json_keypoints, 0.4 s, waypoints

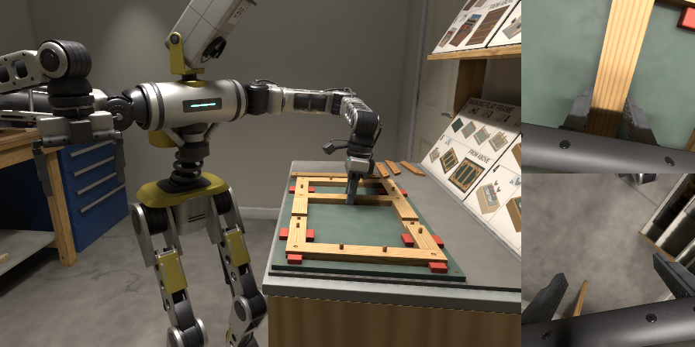R 309 -348 1046, 0 0 -100, 0 100 0, 110. L 397 284 887, -10 -10 -99, -70 72 0, 37. Base. Camera 979 -452 1234, -77 57 -29, 60 80 -2
{"right": {"points": [308.5, -348.1, 1165.7, 308.5, -413.3, 1045.8, 308.6, -283.3, 1045.6]}, "left": {"points": [408.8, 296.0, 1005.8, 376.7, 305.0, 887.0, 416.8, 263.8, 886.9]}, "base": [0.0, 0.0, 0.000]}

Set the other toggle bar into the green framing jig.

{"right": {"points": [308.6, -348.0, 1165.7, 308.5, -413.2, 1045.8, 308.6, -283.2, 1045.6]}, "left": {"points": [408.6, 296.0, 1009.7, 371.5, 310.4, 890.8, 422.0, 258.4, 890.9]}, "base": [-0.2, 0.0, 0.000]}
